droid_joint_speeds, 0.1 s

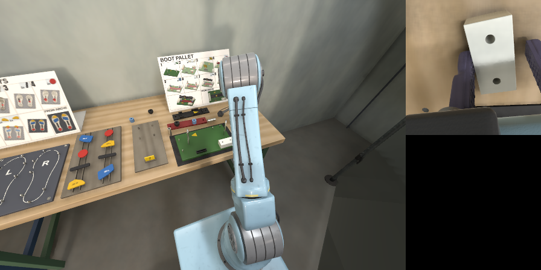R joints 9 40 -19 96 -14 45 52, 569 -247 882, 2 -26 -96, -99 -10 1, 46. Torso joints 460. Camera 15 158 1448, 65 -23 -73, -34 -94 0

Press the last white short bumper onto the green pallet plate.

[0.00, 0.00, 0.00, 0.00, 0.00, 0.00, 0.00, 0.37, 0.000]
